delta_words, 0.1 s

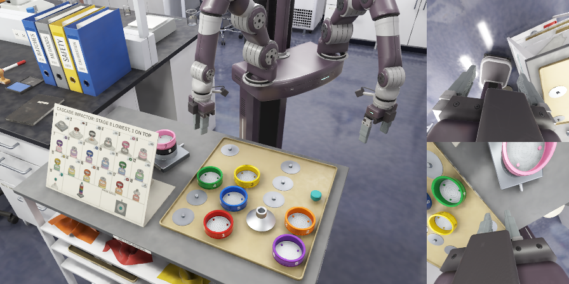R -76 752 1032, -10 99 -5, -61 -2 79, 30. L 538 770 990, 0 100 0, -87 0 -49, 94. Base. Camera 877, -2 62 78, 100 4 0

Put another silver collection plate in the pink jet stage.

R right 48 down 23 away 5 tipaway 2 ccw 3 tipright 3 L right 0 tipaway 0 B500500500
